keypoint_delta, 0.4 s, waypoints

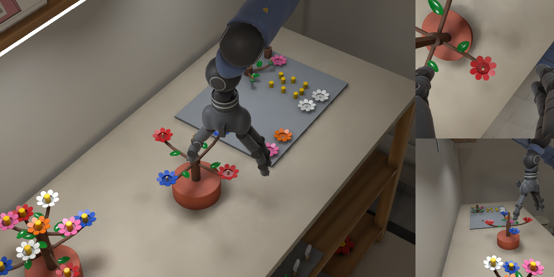R 15 1201 1122, 3 100 -1, 97 -4 -23, 152, tips 0 -91 177, 15 89 179, -15 89 179. Base. Camera 1390, -2 71 70, 100 3 0

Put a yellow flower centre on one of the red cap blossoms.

R555481493528499493472502506t500517499i500480499m500481499 B500500500
